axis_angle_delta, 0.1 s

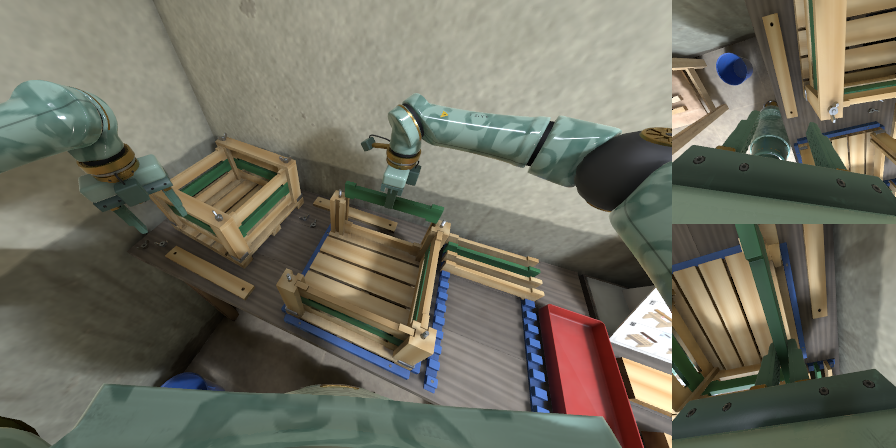R 543 -115 1023, 0 0 -100, 94 -35 0, 12. L 409 382 1082, 0 0 -100, 66 -75 0, 66. Base. Camera 122 4 1433, 64 3 -77, 5 -100 0

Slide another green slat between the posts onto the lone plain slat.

right position: 0.1 0.0 -0.7; rotation: -0.07 1.00 0.00 0.5; gripper: 0.0
left position: 0.0 0.0 0.0
base: 0.0 0.0 0.0
